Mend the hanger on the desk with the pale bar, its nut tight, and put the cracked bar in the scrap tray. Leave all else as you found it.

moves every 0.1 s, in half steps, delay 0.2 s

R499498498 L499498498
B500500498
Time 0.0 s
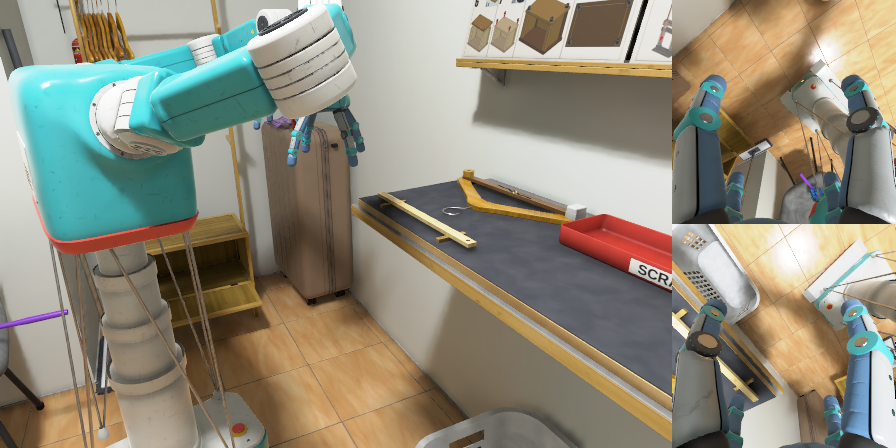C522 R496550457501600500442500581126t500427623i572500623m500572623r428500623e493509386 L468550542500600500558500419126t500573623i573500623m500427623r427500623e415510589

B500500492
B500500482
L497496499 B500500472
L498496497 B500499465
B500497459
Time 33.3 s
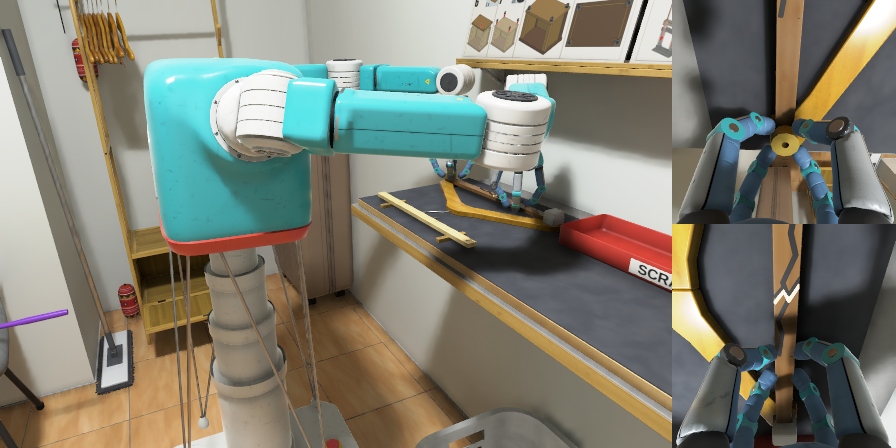C522 R589584478502600501593498464022t500483622i519500622m500519622r483500623e558535412 L567583528500600500456500410027t500520622i521500622m500480622r479500622e505528566

Rt499516491i482499491m492479489r517499491 L499496498500618500500
Rt499516491i482499491m492479489r517499491 L499498498500618500500t500501501m500499501
Rt499516491i482499491m492479489r517499491 L497498499500618500500t500501501m500499501r499500501
Rt499516491i482499491m492479489r517499491 L497498499500610500500t500501501i501500501m500499501r499500501
Rt499516491i482499491m492479489r517499491 L498496501499568498500t500501501m500499501
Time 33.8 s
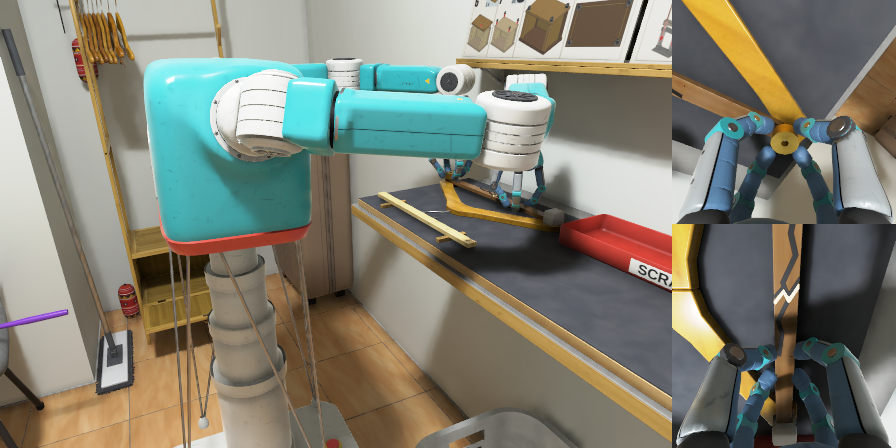C522 R589584478502600501593498464022t500483622i519500622m500519622r483500622e558535412 L567583528500600500400500500029t500521622i522500623m500479622r479500622e505527566

Rt499516491i482499491m492479489r517499491 Lr499500500
Rt499516491i482499491m492479489r517499491 L497498499500504500500t500501500
Rt499516491i482499491m492479489r517499491 L499498498
Rt499516491i482499491m492479489r517499491
Rt499516491i482499491m492479489r517499491
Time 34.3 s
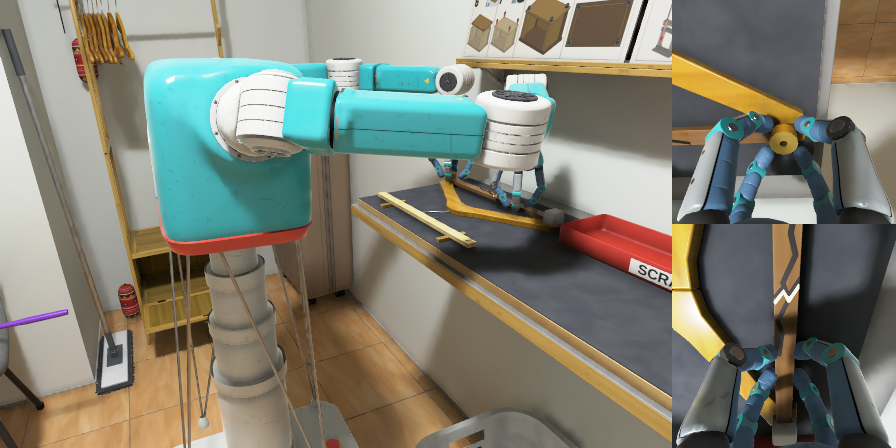C522 R589584478502600501593498464022t500483622i519500622m500519622r483500622e558535412 L567583528500600500409500541032t500523623i523500623m500477623r477500623e505527566

Rt499516491i482499491m492479489r517499491 Lt500496500i495500500m500505500r504500500
Rt499516491i482499491m492479489r517499491 Lt500495500i494500500m500506500r505500500
Rt499516491i482499491m492479489r517499491 L497496499500490500500t500495500i494500500m500506500r505500500
Rt499516491i482499491m492479489r517499491 L497496499500448500500t500495500i494500500m500506500r505500500e500508500
Rt499516491i482499491m492479489r517499491 L498496501500406500500t500501500i499500499r505500500
Rt499516491i482499491m492479489r517499492 L500498500500386500500t500498498i494500497m500506497r504500498
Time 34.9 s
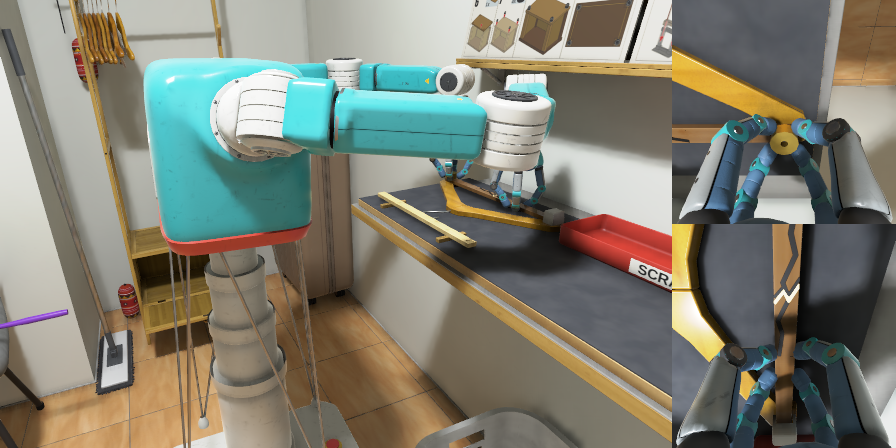C522 R589584478502600501593498464022t500484622i519500622m500519622r483500622e558535412 L567583528500600500406500534023t500519623i518500624m500482624r481500623e505527566

Rt499516491i482499491m492479489r517499491 L500498500500382500500t500493497i488500495m500512494r510500495
Rt499516491i482499491m492479489r517499491 L497498499500382500500t500489495i485500493m500514492r513500493
Rt499516491i482499491m492479489r517499491 L497496499500380500500i487500494m500513494
Rt499516491i482499491m492479489r517499491 L497496499500380500500t500491496
Rt499516491i482499491m492479489r517499491 L497496499500382500500m500513494
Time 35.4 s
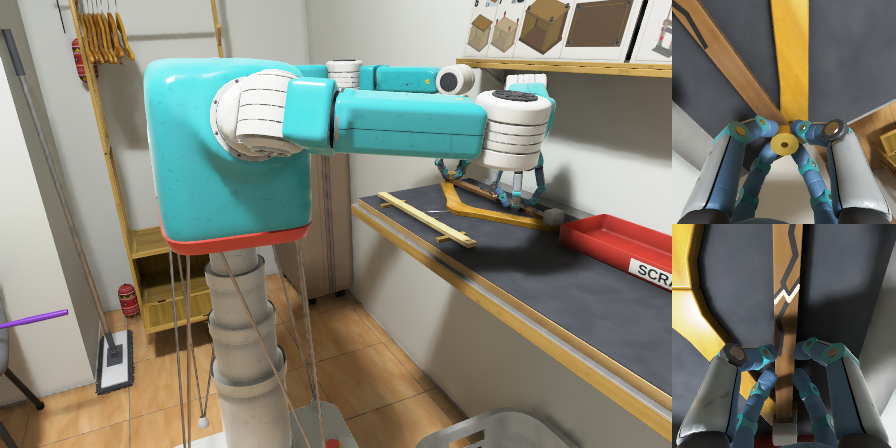C522 R589584478502600501593498464022t500484622i519500622m500519622r483500622e558535412 L567583528500600500425500433021t500517623i516500623m500483623r482500623e505528566

Rt499516491i482499491m492479489r517499491 L497496499500382500500
Rt499516491i482499491m492479489r517499491 L499496498500382500500
Rt499516491i482499491m492479489r517499491 L499496498500382500500e499508498
Rt499516491m492479488r517499491 L497496499500382500500
Rt499516491m492479488r517499491 L497496499500380500500
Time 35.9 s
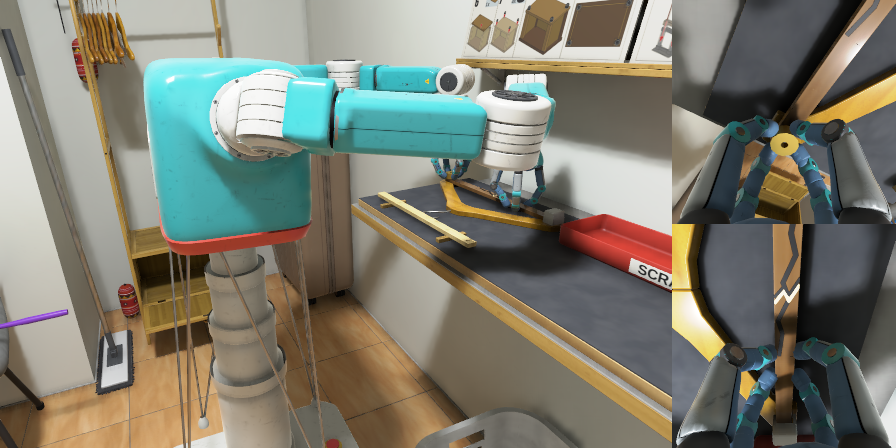C522 R589584478502600501593498464022t500484622i519500622m500519622r483500622e558535412 L567583528500600500527500404021t500517623i516500623m500483624r482500623e505528566

Rt499516491i482499491m492479489r517499491 L498496501500382500500
Rt499516491i482499491m492479489r517499491 L500496500500382500500
Rt499516491m492479488r517499491 L500496500500380500500
Rt499516491m492479488r517499491 L497496499500382500500
Rt499516491i482499491m492479489r517499492 L497496499500382500500i487501494r513501494
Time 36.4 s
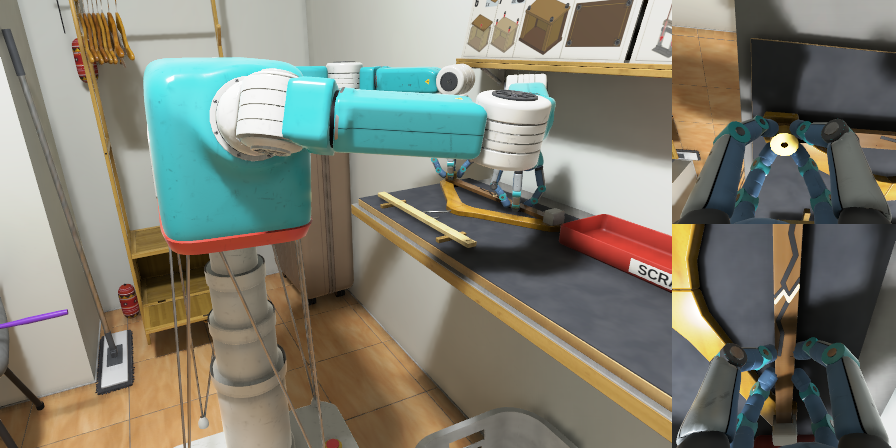C522 R589584478502600501593498464022t500484622i519500622m500519622r483500622e558535412 L567583529500600500598500482021t500517623i516500623m500483624r482500623e505529566

Rt499516491i482499491m492479489r517499491 L497496499500380500500i487501494r513501494
Rt499516491m492479488r517499491 L499496498500382500500i487501494r513501494
Rt499516491i482499491m492479489r517499491 L499496498500382500500i487502494r513502494e501510497
Rt499516491i482499491m492479489r517499492 L497496499500382500500i487502494r513502494
Rt499516491i482499490m492479488r517499491 L497498499500380500500i487502494r513502494
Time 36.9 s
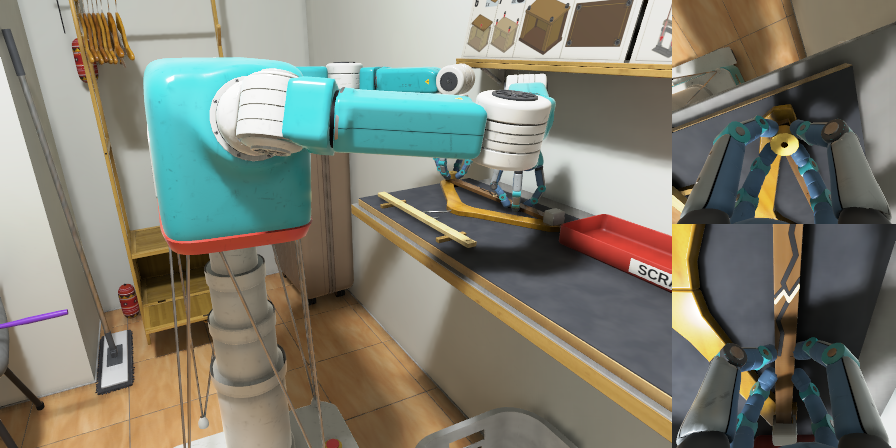C522 R589584478502600501593498464022t500484622i519500622m500519622r483500623e558535412 L567583528500600500560500580021t500517623i516500623m500483624r482500623e505529566

Rt499516491i482499491m492479489r517499491 L498496501500382500500i487502494r513502494
Rt499516491i482499491m492480489r517499491 L497496499500382500500i487502494r513502494
Rt499516491i482499491m492479489r517499491 L498496501500390500500i487502494r513502494
Rt499516491i482499491m492479489r517499491 L498498501500430500500i487502494r513502494
Rt499516491i482499491m492479489r517499491 L499498498500474500500i487502494r513502494
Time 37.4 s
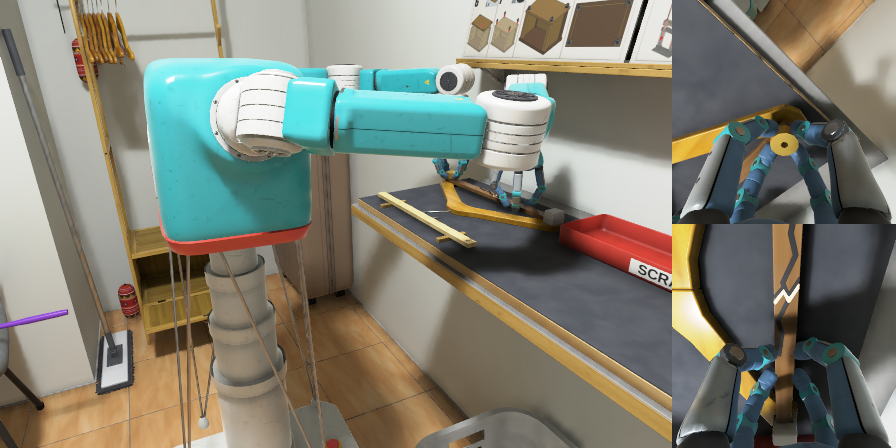C522 R589584478502600501593498464022t500484622i519500622m500519622r483500622e558535412 L567583528500600500455500589021t500517623i516500623m500483624r482500623e505531566

Rt499516491i482499491m492479489r517499491 L499496498i487502494r513502494
Rt499516491i482499491m492479489r517499492 Li487502494r513502494
Rt499516491i482499491m492479489r517499492 Lt500493497i490502496m500510496r510502496
Rt499516491i482499491m492480489r517499492 Lt500498499i497501499m500503499r503501499
Rt499516491i482499491m492480489r518499491 L497496499500510500500t500501500i501500500m500499500r499500500
Rt499516491i482499491m492480489r518499491 L497496499500550500500t500502500i502500500m500498500r498500500
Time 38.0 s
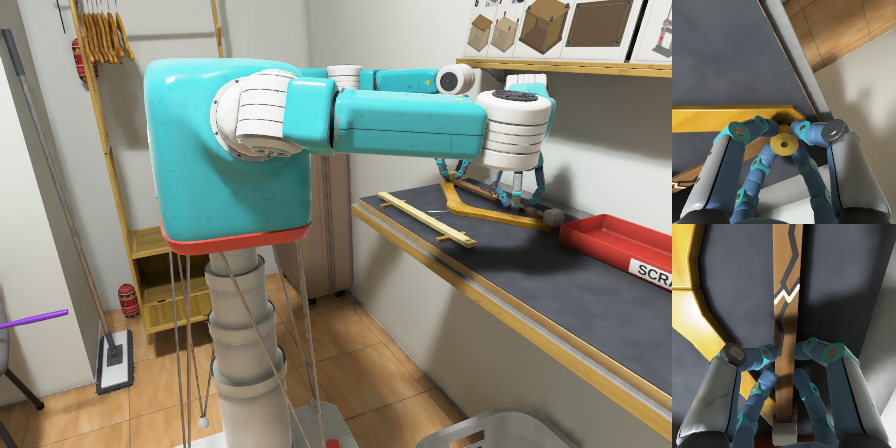C522 R589584478502600501593498464022t500484622i519500622m500519622r483500623e558535412 L567583528500600500438500578021t500517623i517500623m500483624r482500623e505531566

Rt499516491i482499491m492479489r517499491 L498498501500594500500t500503500i503500500m500497500r497500500
Rt499516491i482499491m492480489r517499491 L500498500500614500500
Rt499516491i482499491m492480489r517499491 L499498498500616500500t500501500
Rt499516491i482499491m492480489r517499491 L497496499499618498500
Rt499516491i482499491m492480489r517499491 L497496499499618498500
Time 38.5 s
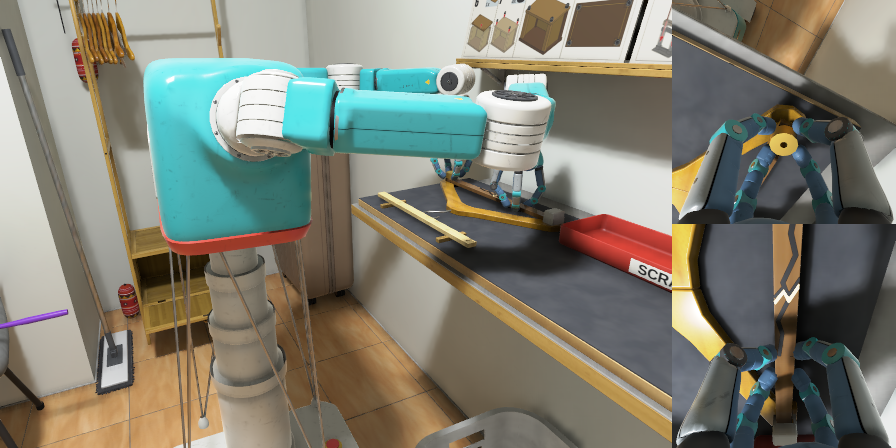C522 R589584478502600501593498464022t500484622i519500622m500519622r483500623e558535412 L567583529500600500503500600028t500521623i520500624m500480624r479500623e505531566

Rt499516491i482499491m492480489r517499491 L498496501502618499500i502500500m500498500
Rt499516491i482499491m492480489r517499491 L499496498502618499500t500501500i502500499m500499499
Rt499516491i482499491m492480489r517499491 L499496498500620500500
Rt499516491i482499491m492480489r517499491 L497498499500618500500
Rt499516491i482499491m492480489r517499491 L497498499500618500500
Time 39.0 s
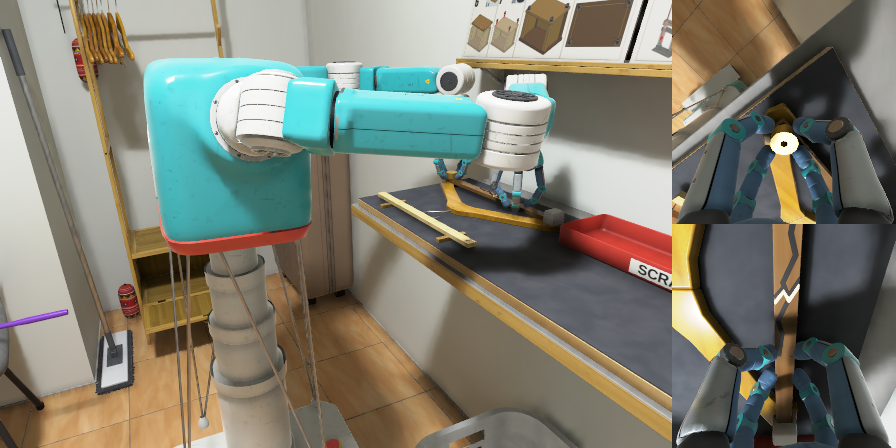C522 R589584478502600501593498464022t500484622i519500622m500519622r483500623e558535412 L567583529500600500591500541029t500521623i521500623m500478624r478500624e505529566

Rt499516491i482499491m492480489r517499491 L497498499499618498500
Rt499516491i482499491m492480489r517499491 L499496498499618498500
Rt499516491i482499491m492480489r517499491 L498496501500616500500
Rt499516491i482499491m492480489r517499491 L499496498502618499500
Rt499516491i482499491m492480489r517499491 L499498498502618499500
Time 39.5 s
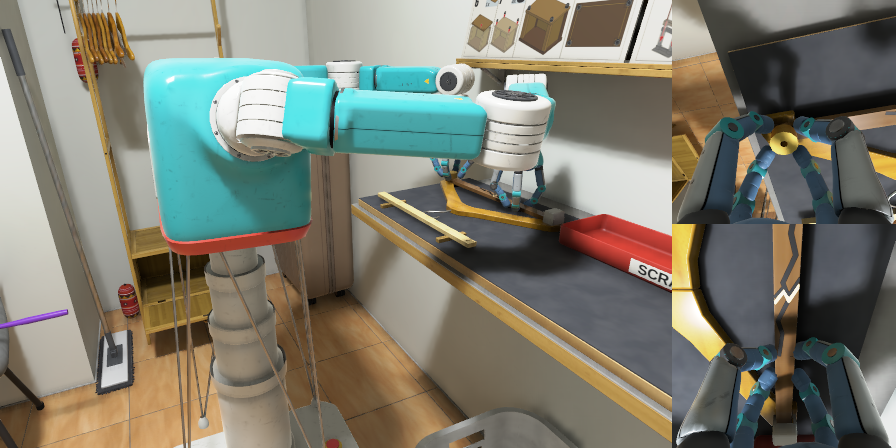C522 R589584478502600501593498464022t500484622i519500622m500519622r483500623e558535412 L567583529500600499577499437030t500522623i522500623m500478623r478500624e505528566

Rt499516491i482499491m492480489r517499491 L497498499500618500500
Rt499516491i482499491m492480489r517499491 L497496499500618500500
Rt499516491i482499491m492480489r517499491 L498496501500618500500
Rt499516491i482499491m492480489r517499491 L500496500500618500500
Rt499516491i482499491m492480489r517499491 L499498498500618500500
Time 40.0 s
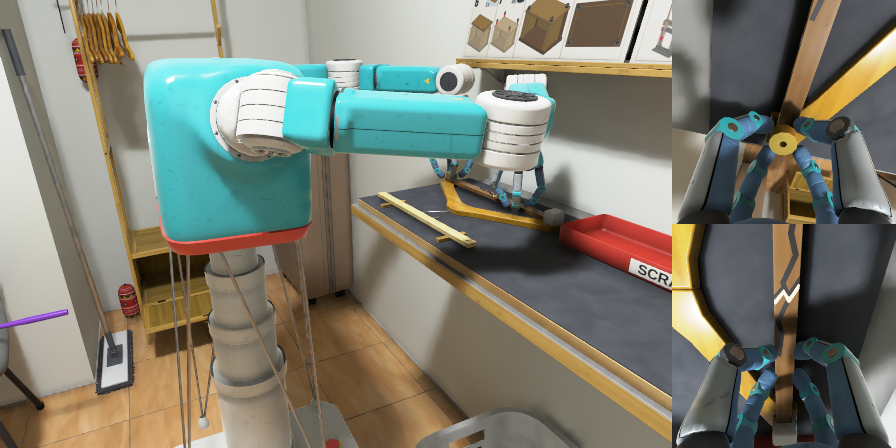C522 R589584478502600501593498464022t500484622i519500622m500519622r483500623e558535412 L567583529500600500478500403030t500522623i522500623m500478623r478500624e505528566

Rt499516491i482499491m492480489r517499491 L497498499500618500500
Rt499516491i482499491m492480489r517499491 L497496499500618500500
Rt499516491i482499491m492480489r517499491 L500496500500618500500
Rt499516491i482499491m492480489r517499491 L499496498500618500500
Rt499516491i482499491m492480489r517499491 L497498499499610498500
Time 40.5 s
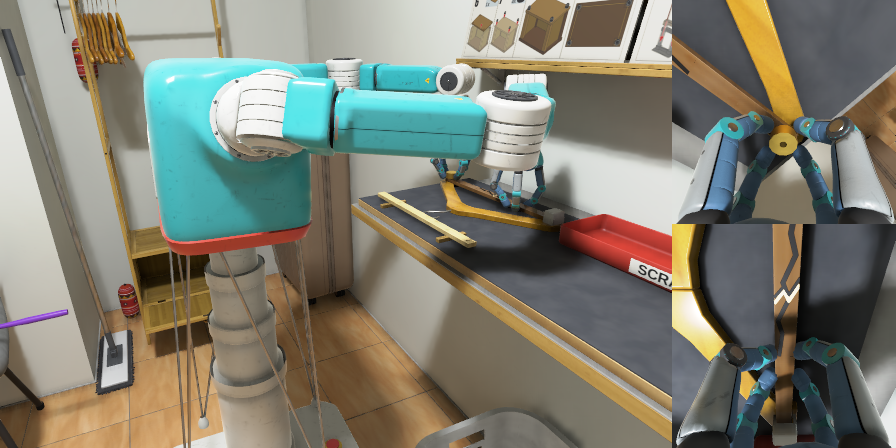C522 R589584478502600501593498464022t500484622i519500622m500519622r483500623e558535412 L567583529500600500403500477030t500522623i522500623m500478623r478500624e505527566

Rt499516491i482499491m492480489r517499491 L497498499499568498500
Rt499516491i482499491m492480489r517499491 L498498501500524500500
Rt499516491i482499491m492480489r517499491
Rt499516491i482499491m492480489r517499491
Rt499516491i482499491m492480489r517499491 Lt500496500i496500500m500504500r505500499
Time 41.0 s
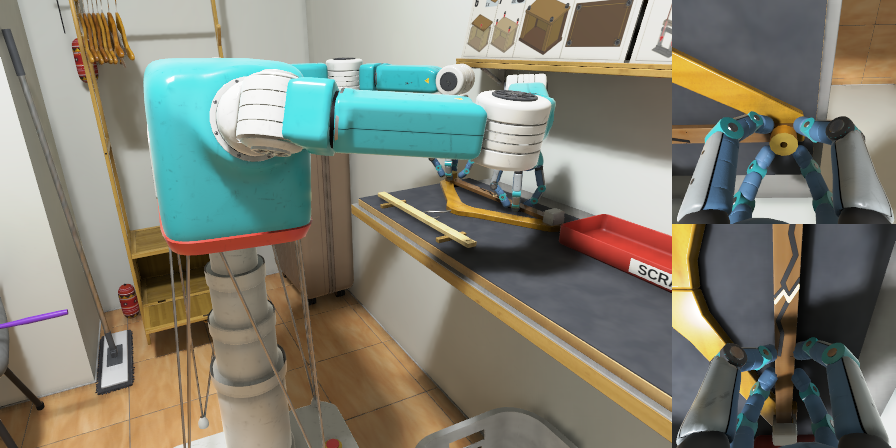C522 R589584478502600501593498464022t500484622i519500622m500519622r483500623e558535412 L567583529500600499408500540030t500522623i522500623m500478623r478500624e505527566

Rt499516491i482499491m492480489r517499491 Lm500505500r506500499
Rt499516491i482499491m492480489r517499491 L499496498500492500500t500496500i496500500m500505500r506500500
Rt499516491i482499491m492480489r517499491 L499496498500450500500t500495500i495500500m500505500r502500500e501510497
Rt499516491i482499491m492480489r517499491 L497496499500406500500t500501500i495500500m500500499r499500500
Rt499516491i482499491m492480489r517499491 L497498499500386500500t500496498i494500498m500507497r508500497
Rt499516491i482499491m492480489r517499491 L497498499500384500500t500491495i488500494m500514493r515500493
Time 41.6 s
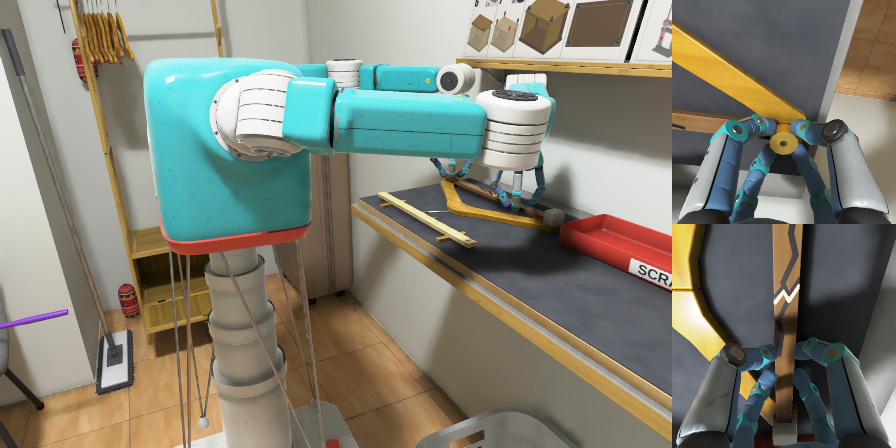C522 R589584478502600501593498464022t500484622i519500622m500519622r483500623e558535412 L567583528500600499401500514023t500518624i518500624m500482624r482500624e505528566

Rt499516491i482499491m492480489r517499491 L497498499500382500500r515500493
Rt499516491i482499491m492480489r517499491 L497496499500382500500i489500494
Rt499516491i482499491m492480489r517499491 L500496500500382500500
Rt499516491i482499491m492480489r517499491 L500496500500382500500
Rt499516491i482499491m492480489r517499491 L497496499500380500500
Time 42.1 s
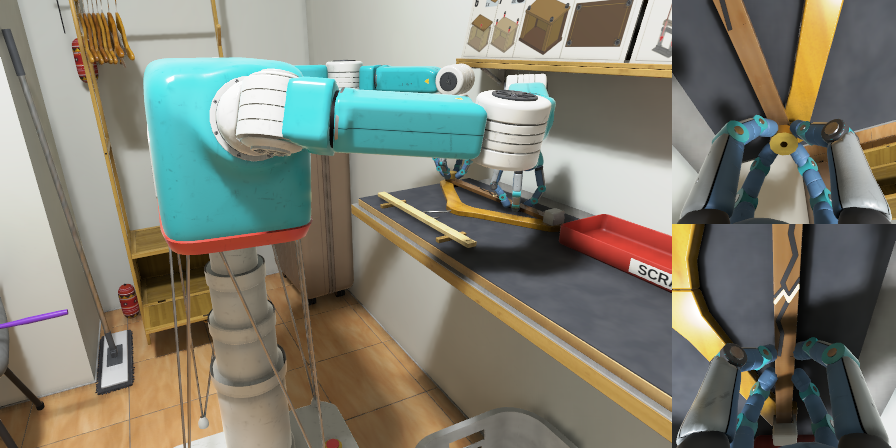C522 R589584478502600501593498464022t500484622i519500622m500519622r483500623e558535412 L567583529500600500451500413021t500517623i517500623m500483623r483500623e505528566

Rt499516491i482499491m492480489r517499491 L497496499500380500500
Rt499516491i482499491m492480489r517499491 L497496499500382500500
Rt499516491i482499491m492480489r517499491 L499496498500382500500
Rt499516491i482499491m492480489r517499491 L499496498500384500500
Rt499516491i482499491m492480489r517499491 L497496499500384500500
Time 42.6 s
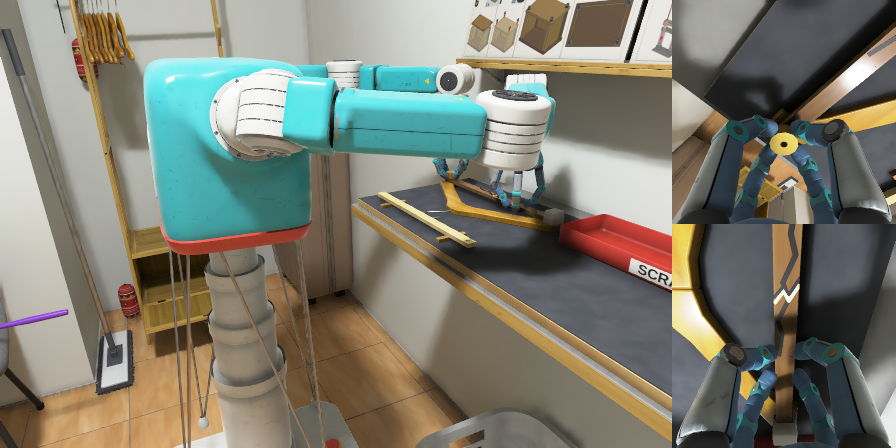C522 R589584478502600501593498464022t500484622i519500622m500519622r483500623e558535412 L567583529500600500549500413021t500517623i517500623m500483623r483500623e505528566

Rt499516491i482499491m492480489r517499491 L497496499500380500500e500510500
Rt499516491i482499491m492480489r517499491 L498496501500380500500
Rt499516491i482499491m492480489r517499491 L500498500500382500500
Rt499516491i482499491m492480489r517499491 L500496500500382500500
Rt499516491i482499491m492480489r517499491 L497496499500382500500
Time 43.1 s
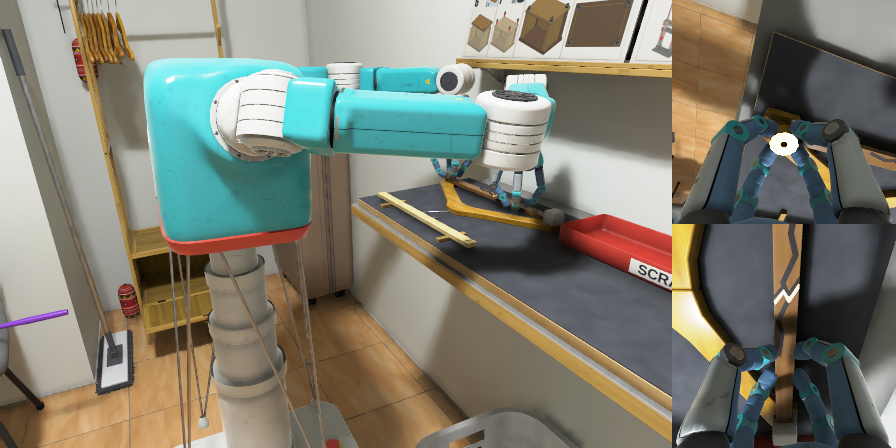C522 R589584478502600501593498464022t500484622i519500622m500519622r483500623e558535412 L567583529500600500600500504021t500517623i517500623m500483623r483500623e505530566

Rt499516491i482499491m492480489r517499491 L497496499500382500500
Rt499516491i482499491m492480489r517499491 L497496499500382500500
Rt499516491i482499491m492480489r517499491 L497496499500382500500
Rt499516491i482499491m492480489r517499491 L497496499500382500500
Rt499516491i482499491m492480489r517499491 L497496499500382500500
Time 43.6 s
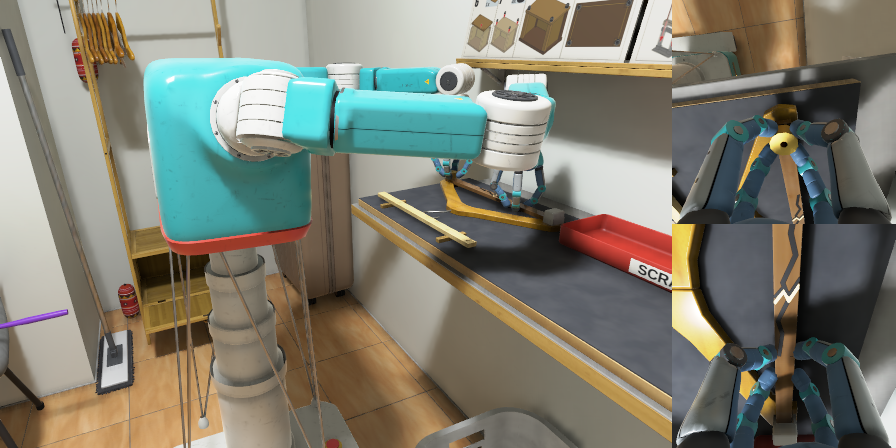C522 R589584478502600501593498464022t500484622i519500622m500519622r483500623e558535412 L567583529500600500540500592021t500517623i517500623m500483623r483500623e505530566

Rt499516491i482499491m492480489r517499491 L499496498500382500500
Rt499516491i482499491m492480489r517499491 L500496500500390500500
Rt499516491i482499491m492480489r517499491 L497496499500430500500
Rt499516491i482499491m492480489r517499491 L497496499500476500500
Rt499516491i482499491m492480489r517499491
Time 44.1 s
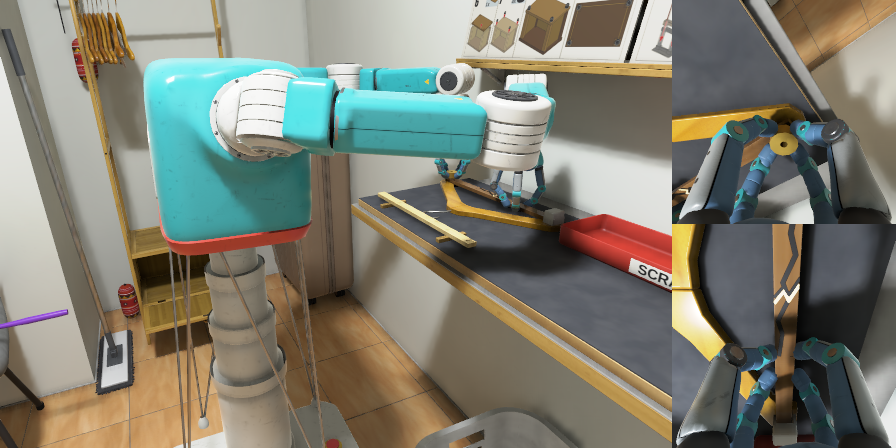C522 R589584478502600501593498464022t500484622i519500622m500519622r483500623e558535412 L567583529501600500441500581021t500517623i517500623m500483623r483500623e505530566

Rt499516491i482499491m492480489r517499491
Rt499516491i482499491m492480489r517499491 Lt500494497i491500496m499509496r510500495
Rt499516491i482499491m492480489r517499491 Lt500498499i497500499m500503499r504500499
Rt499516491i482499491m492480489r517499491 L497496499500508500500t500501500i501500500m500499500r499500500
Rt499516491i482499491m492480489r517499491 L497498499500550500500t500502500i502500500m500498500r498500500
Rt499516491i482499491m492480489r517499491 L500498500500594500500t500503500i503500500m500497500r497500500
Rt499516491i482499491m492480489r517499491 L500498500500614500500t500502500
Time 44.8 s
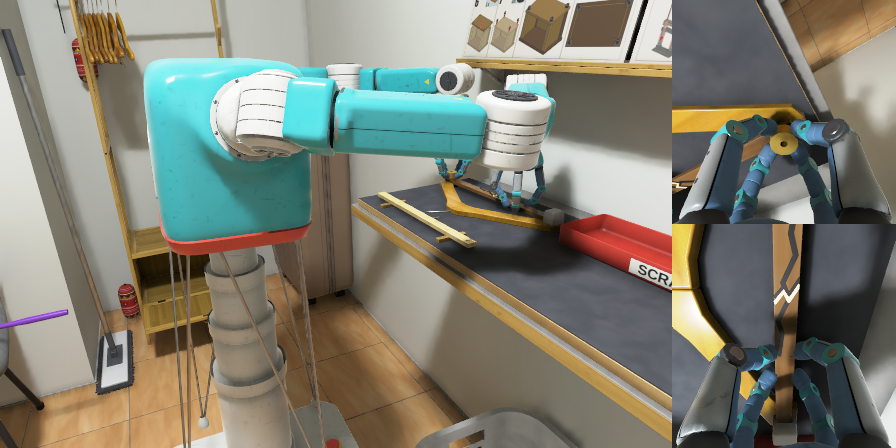C522 R589584478502600501593498464022t500484622i519500622m500519622r483500623e558535412 L567583529500600500440500580023t500518623i518500623m500482623r482500624e505530566

Rt499516491i482499491m492480489r517499491 L497498499500618500500r499500500
Rt499516491i482499491m492480489r517499491 L497498499500618500500r498500500e498502501
Rt499516491i482499491m492480489r517499491 L497496499500620500500m500499500
Rt499516491i482499491m492480489r517499491 L497498499500618500500t500501500
Rt499516491i482499491m492480489r517499491 L500496500501618497500
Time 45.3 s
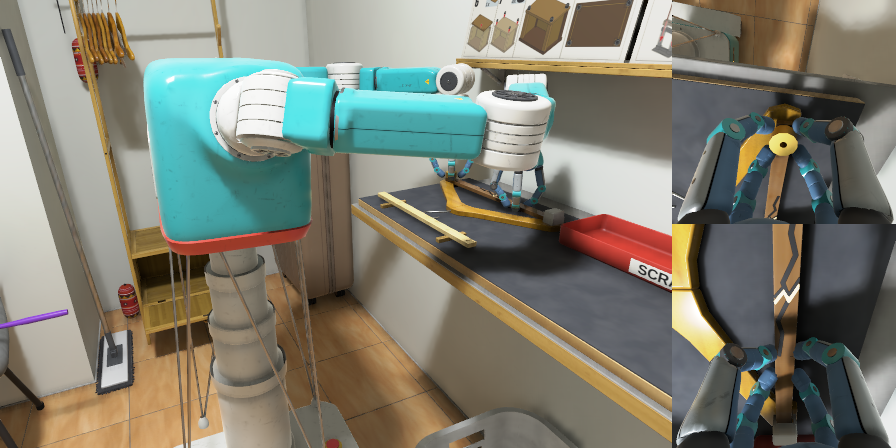C522 R589584478502600501593498464022t500484622i519500622m500519622r483500623e558535412 L567583529500600500536500593028t500521623i521500623m500479623r479500623e505530566

Rt499516491i482499491m492480489r517499491 L500496500501616497500
Rt499516491i482499491m492480489r517499491 L497496499500618500500
Rt499516491i482499491m492480489r517499491 L497498499500618500500
Rt499516491i482499491m492480489r517499491 L497498499500618500500
Rt499516491i482499491m492480489r517499491 L499498498500618500500
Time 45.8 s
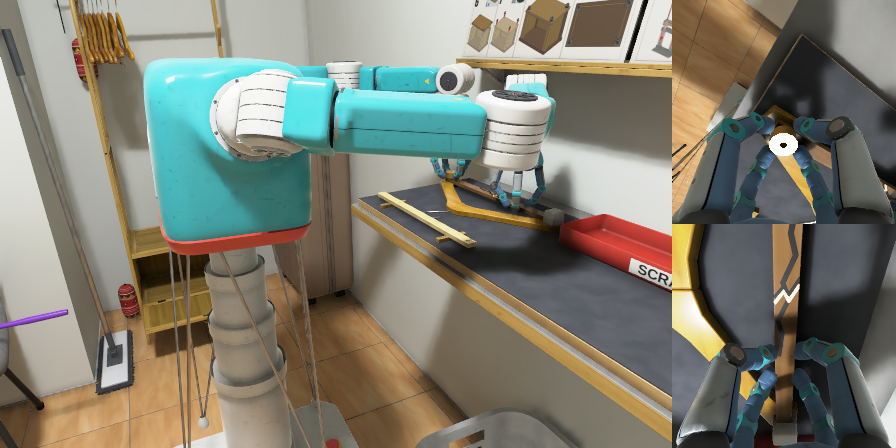C522 R589584478502600501593498464022t500484622i519500622m500519622r483500623e558535412 L567583529500600500600500510030t500522623i521500623m500479623r478500624e505529566

Rt499516491i482499491m492480489r517499491 L499496498500618500500
Rt499516491i482499491m492480489r517499491 L497496499499618498500
Rt499516491i482499491m492480489r517499491 L498496501499618498500
Rt499516491i482499491m492480489r517499491 L498498501502618499500
Rt499516491i482499491m492480489r517499491 L499496498502618499500
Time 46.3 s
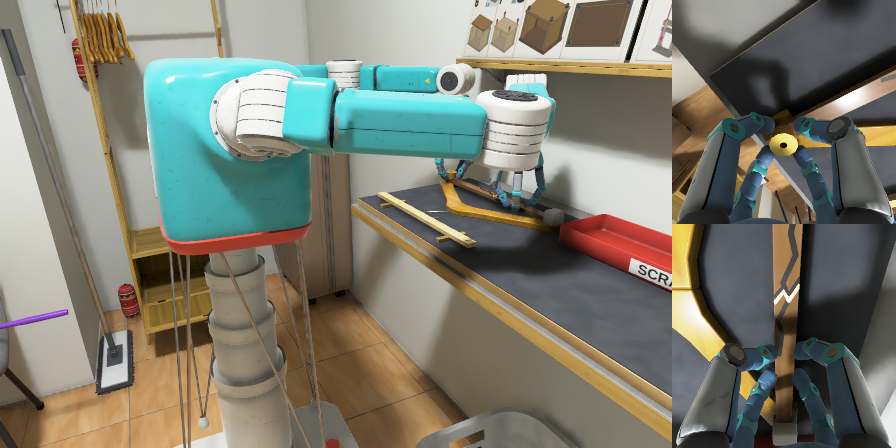C522 R589584478502600501593498464022t500484622i519500622m500519622r483500623e558535412 L567583528500600499552499415030t500522623i521500623m500479623r478500624e505528566

Rt499516491i482499491m492480489r517499491 L499496498500618500500
Rt499516491i482499491m492480489r517499491 L497498499500618500500
Rt499516491i482499491m492480489r517499491 L497498499500618500500
Rt499516491i482499491m492480489r517499491 L499496498500616500500
Rt499516491i482499491m492480489r517499491 L499496498500616500500
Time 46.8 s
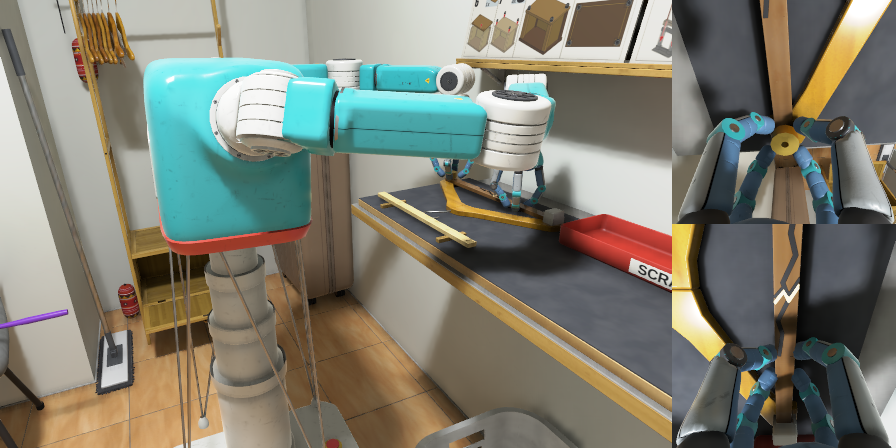C522 R589584478502600501593498464022t500484622i519500622m500519622r483500623e558535412 L567583529500600500446500416030t500522623i521500623m500479623r478500624e505527566

Rt499516491i482499491m492480489r517499491 L497496499500618500500
Rt499516491i482499491m492480489r517499491 L498496501500620500500
Rt499516491i482499491m492480489r517499491 L498498501499610498500
Rt499516491i482499491m492480489r517499491 L499498498499568498500
Rt499516491i482499491m492480489r517499491
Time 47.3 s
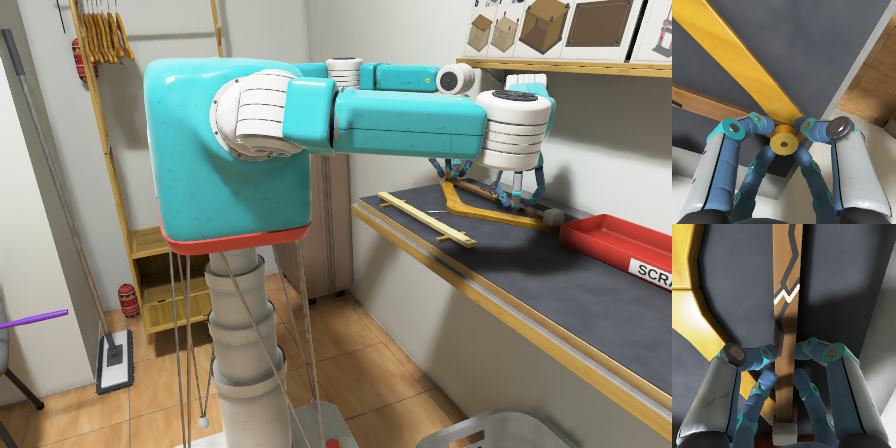C522 R589584478502600501593498464022t500484622i519500622m500519622r483500623e558535412 L567583529500600500401500511030t500522623i521500623m500479623r478500624e505527566

Rt499516491i482499491m492480489r517499491
Rt499516491i482499491m492480489r517499491
Rt499516491i482499491m492480489r517499491 Lt500496500i496500500m500505500r505500500
Rt499516491i482499491m492480489r517499491 Li495500500r506500500
Rt499516491i482499491m492480489r517499491 L497496499500492500500t500496500i495500500m500506500r506500500
Rt499516491i482499491m492480489r517499491 L497496499500452500500t500501500i495500500m500506500r506500499e500510500
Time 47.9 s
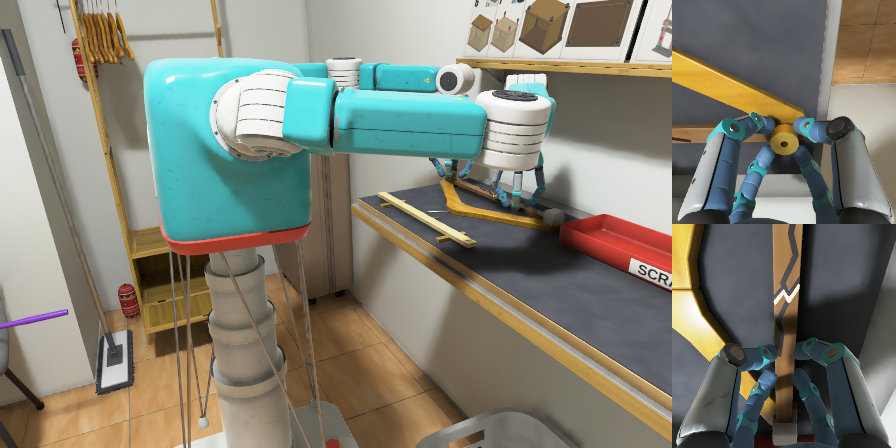C522 R589584478502600501593498464022t500484622i519500622m500519622r483500623e558535412 L567583528500600499408501540028t500521623i521500623m500479623r479500624e505527566

Rt499516491i482499491m492480489r517499491 L498498501500410500500t500498499i495500498m500505498r506500497
Rt499516491i482499491m492480489r517499491 L497498499500390500500t500492496i489500494m500511494r512500494
Rt499516491i482499491m492480489r517499491 L497498499501386502500t500487494i482500490m500517490r518500490
Rt499516491i482499491m492480489r517499491 L499496498500386500500t500487494i481500490m500517490r519500490
Rt499516491i482499491m492480489r517499491 L500496500500386500500i482500490
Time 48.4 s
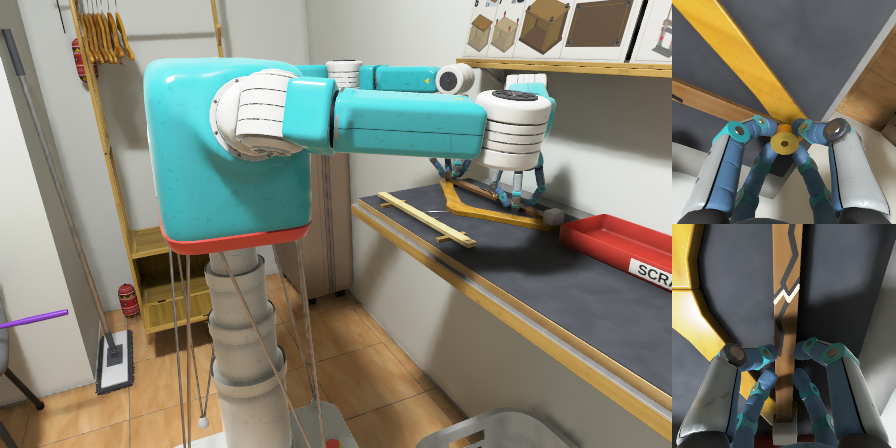C522 R589584478502600501593498464022t500484622i519500622m500519622r483500623e558535412 L567583529501600500401501484022t500519623i517500623m500484623r483500624e505528567

Rt499516491i482499491m492480489r517499491 L498496501500386500500
Rt499516491i482499491m492480489r517499491 L497496499500386500500
Rt499516491i482499491m492480489r517499491 L497496499500386500500
Rt499516491i482499491m492480489r517499491 L499496498500386500500
Rt499516491i482499491m492480489r517499491 L499496498500386500500
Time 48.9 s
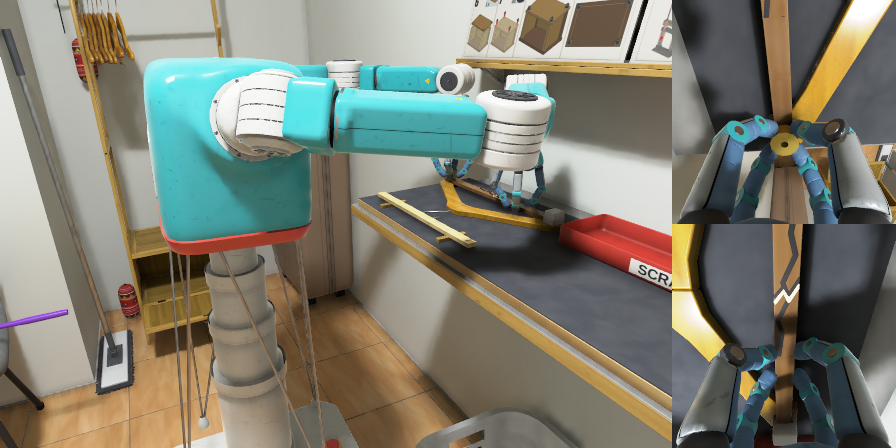C522 R589584478502600501593498464022t500484622i519500622m500519622r483500623e558535412 L567583529500600500467500406020t500518622i517500623m500484623r483500623e505528566

Rt499516491i482499491m492480489r517499491 L497496499500386500500
Rt499516491i482499491m492480489r517499491 L497496499500386500500
Rt499516491i482499491m492480489r517499491 L498496501500386500500
Rt499516491i482499491m492480489r517499491 L499496498500386500500
Rt499516491i482499491m492480489r517499491 L499496498500386500500e498506501
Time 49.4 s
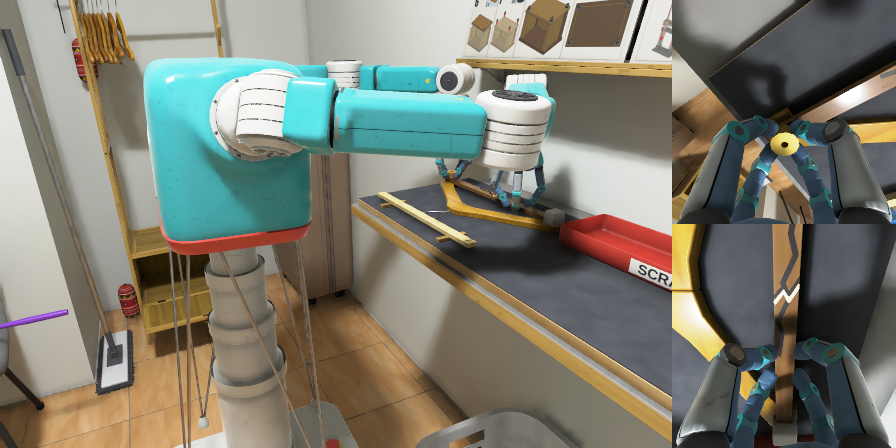C522 R589584478502600501593498464022t500484622i519500622m500519622r483500623e558535412 L567583529500600500567500426020t500518622i517500623m500484623r483500623e505528566

Rt499516491i482499491m492480489r517499491 L497496499500386500500
Rt499516491i482499491m492480489r517499491 L497498499500386500500
Rt499516491i482499491m492480489r517499491 L498496501500386500500
Rt499516491i482499491m492480489r517499491 L497496499500388500500
Rt499516491i482499491m492480489r517499491 L497496499500386500500
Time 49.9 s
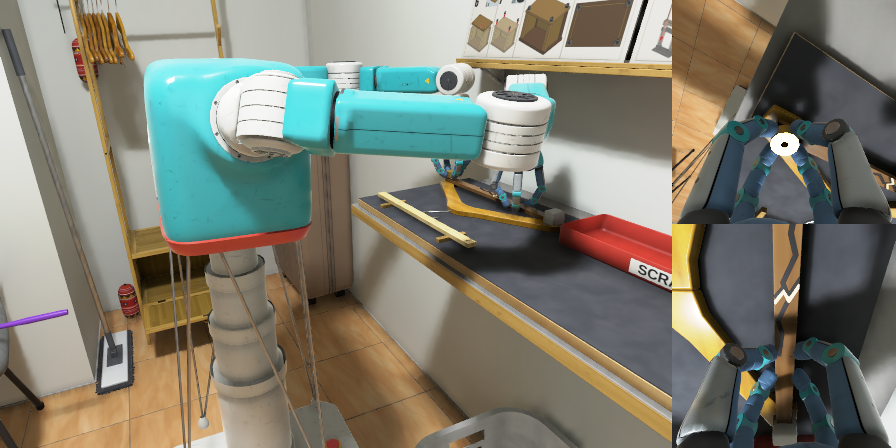C522 R589584478502600501593498464022t500484622i519500622m500519622r483500623e558535412 L567583529500600499597500524020t500518622i517500623m500484623r483500623e505529566

Rt499516491i482499491m492480489r517499491 L499496498500394500500
Rt499516491i482499491m492480489r517499491 L500494500500434500500e499508498
Rt499516491i482499491m492480489r517499491 L497490499500476500500i483501491r518501490
Rt499516491i482499491m492480489r517499491 L497486499i483501491r518501490
Rt499516491i482499491m492480489r517499491 L499482498i483501491r518501490
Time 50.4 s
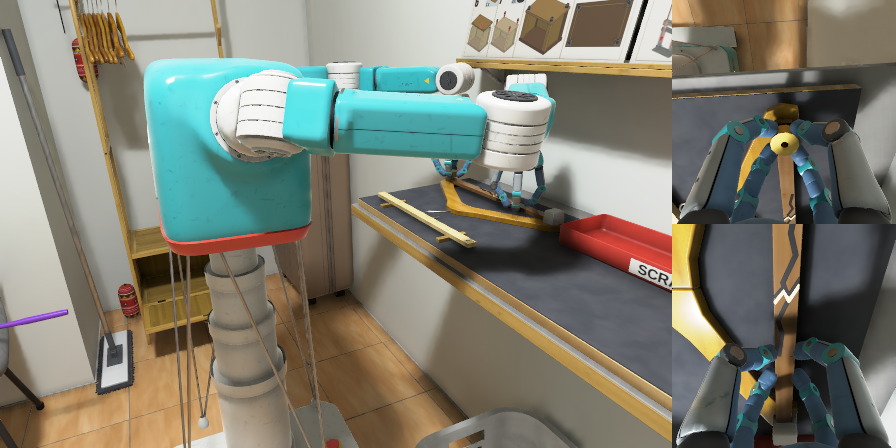C522 R589584478502600501593498464022t500484622i519500622m500519622r483500623e558535412 L567582529501600500540500592020t500518622i517500623m500484623r483500623e505530566

Rt499516491i482499491m492480489r517499491 L499486498i483501491r518501490
Rt499516491i482499491m492480489r517499491 Li483501490r518501490
Rt499516491i482499491m492480489r517499491 L498496501i482501490r518501490
Rt499516491i482499491m492480489r517499491 Li482501490r518501490
Rt499516491i481499491m492479489r519499490 L497492499t500486493i480501489m500519489r521501488
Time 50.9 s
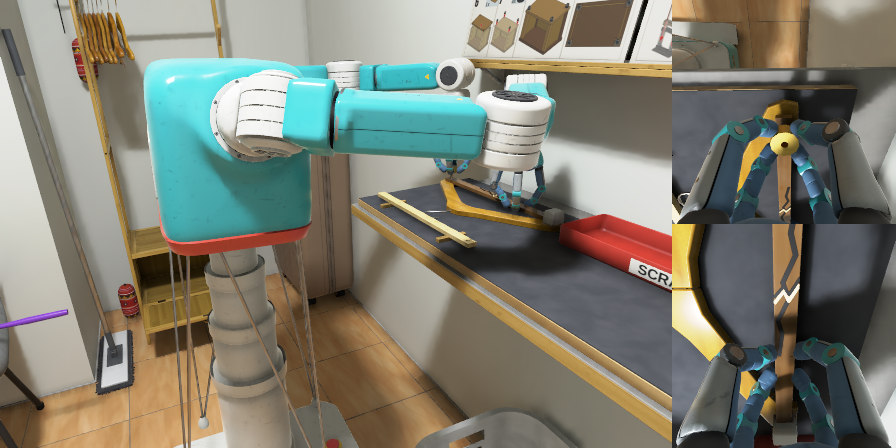C522 R589584478502600501593498464022t500484622i519500622m500519622r483500623e558535412 L567580528501600500539500592020t500518622i517500623m500484623r484500623e505529566

Rt499517490i481499490m492479488r520499489 L497474499500508500500t500484492i477501487m500521487r523502486
Rt499517490m492478488r519499489 L497454499500520500500i477502487m500522487r524502486
R499492498504500502500t499517490i480499490m492478488r519499490 L497458499500546500500t500484491i477502486r524502486
R499490498508500502500t499517490i480499489m492478488r518499490 L497474499500572500500i477502486r524502486
R501490497509500504500t499517491i480499490m492478488r518499491 L497486499500590500500i477502486r524502486
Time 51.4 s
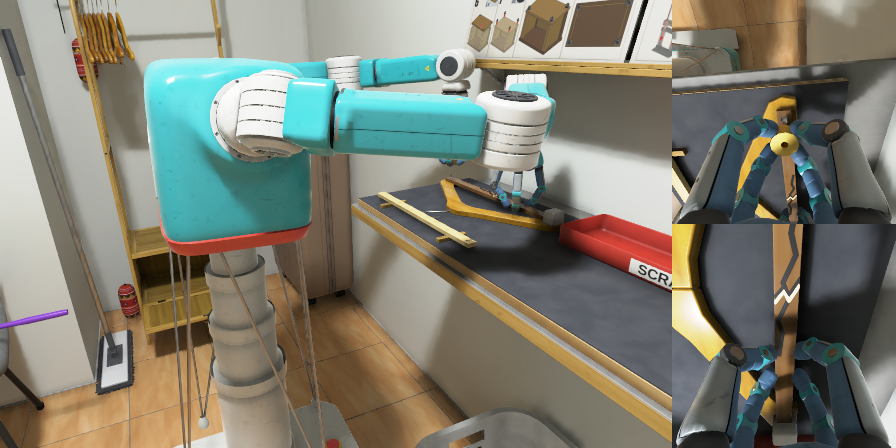C522 R589583478501600502593499464022t500484622i519500622m500519622r483500622e558535411 L567573529500600499555500584019t500517622i517500622m500484622r484500623e505525566

R498490497510500506500t499517491i480499490m492478488r518499491 L497490499502598499500i477502487r524502486
R497492499t499517491i480499490m492478488r518499491 L497494499502600499500i477502487r524502486
R494494506t499517490i480499490m492478488r519499490 L497494499500600500500i477502487r524502486
R491496517t498517490i481499490m492478488r519499490 L497494499500602500500i477502487r524502486
R489496521t498517490i481499490m492478488r519499490 L498494501500602500500i477502487r524502486
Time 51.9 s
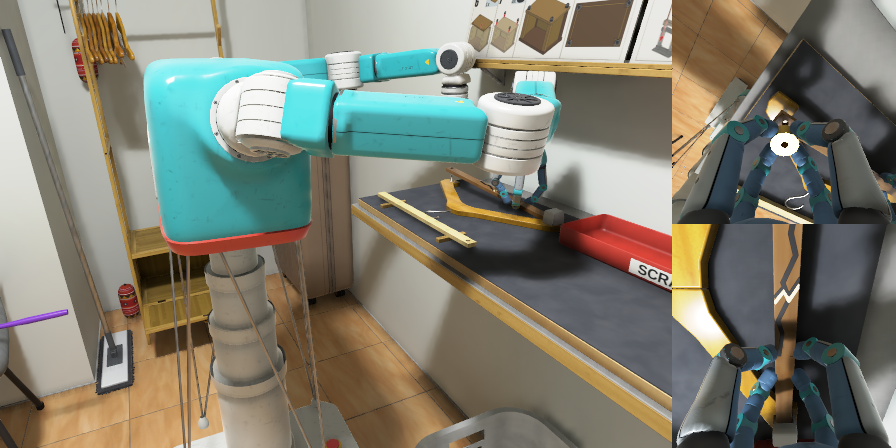C522 R589582478499600509593504464022t500484622i519500622m500519622r483500623e557535409 L567572528500600500598500518019t500517622i517500622m500484623r484500623e505523566

R489492521503500501500t498517490i481499490m492478488r518499490 L497494499500602500500i477502487r524502486
R489488521t498517490i481499490m492478488r518499490 L497494499499600498500i477502486r524502486
R492490514t498517490i481499490m492478488r519499490 L497494499499600498500i477502486r524502486
Rt498517490i481499490m492478488r518499490 L497494499500600500500i477502486r524502486
Rt498517490i481499490m492478488r518499490 L496492498500602500500i477502486r524502486
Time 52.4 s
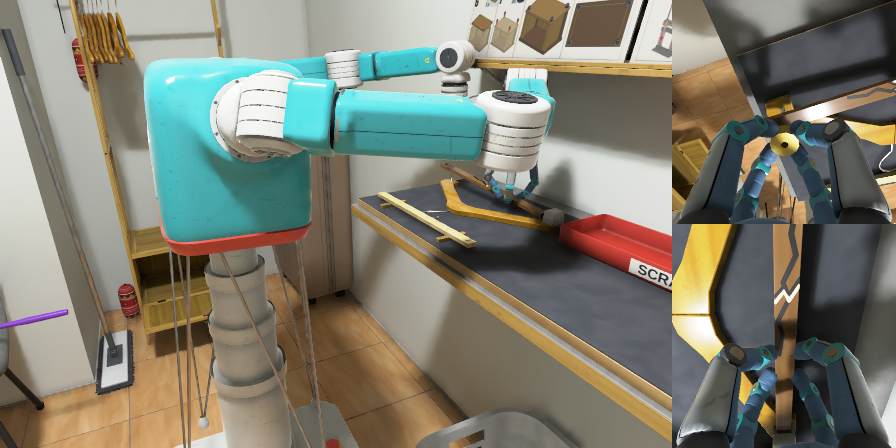C522 R587581483498600510593505464022t500484622i519500622m500519622r483500622e558535412 L567571529500600500571499430019t500517622i517500622m500484623r484500623e505523567

Rt498517490i481499490m492478488r518499490 L496492498500600500500i477502486r524502486
R497498499t498517491i480499490m492478488r518499491 L497494499500592500500i477502486r524502485
Rt498517491i480499490m492478488r518499491 L497496499500580500500i477502486r524502485
Rt498517490i481499490m492478488r518499490 L499496498500558500500i477502486r524502486
Rt498517490i481499490m492479488r518499490 L498494501499540498500i477502486r524502486
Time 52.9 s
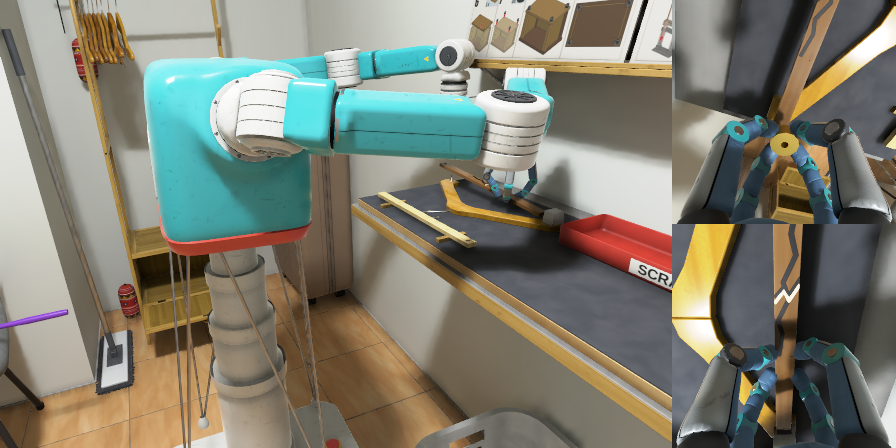C522 R587581483498600510593505464022t500484622i519500622m500519622r483500622e558535413 L566570528500600500483500402019t500517622i517500622m500484623r484500623e505522567

Rt498517490i481499490m492479488r518499490 L497496499499520498500i477502486r524502486
Rt498517490i480499490m492478488r518499491 L497498499500506500500i477502486r524502486
Rt498517490m492478488r518499490 Li477502486r524502486
Rt498517490m492478488r518499490 L499496498i477502486r524502486
R497494499t498517490m492478488r518499490 Li477502486r524502486
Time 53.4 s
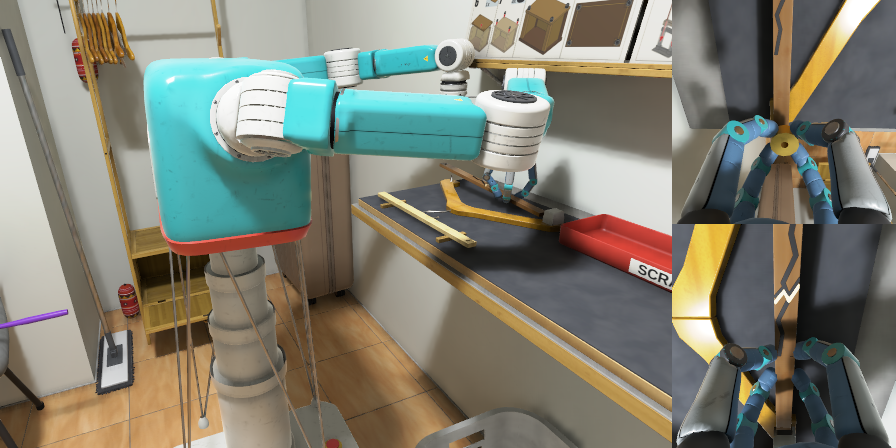C522 R587581483498600510593505464022t500484622i519500622m500519622r483500622e558535413 L566570528500600499464499407019t500517622i517500622m500484623r484500623e505522567

R500478500496506498500t498517490m492478488 Li477502486r524502486
R502464499491514496500t498517490m492478488 Li477502487r524502486
R506466490489528497500t498517490m492478488 Li477502487r524502486
R510476473492544498500t498517490m492478488 Li477503486m501522487r524503486
R508486451495560499500t498517490m492478488 Li477503486m501522487r524503486
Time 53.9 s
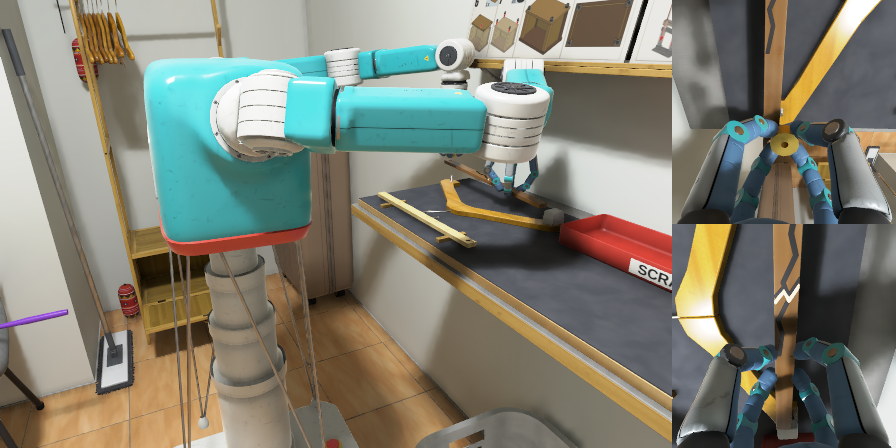C522 R587576483500600505590502457022t500484622i519500622m500519622r483500622e558532414 L566570528500600499465499406019t500517622i517500622m500484623r484500623e505521567

R501492434496570500500t498517490m492478488 Li477503486m501522487r524503486
R483496421497578499500t498517490m492478488 Li477503487m501522487r524503486
R468496412497584499500t498517490m492478488 Li477503487m501522487r524503486
R456496407500586500500t498517490m492478488 Li477503486m501522487r524503486
R454496407500584500500t498517490m492478488 Li477503486m501522487r523503486
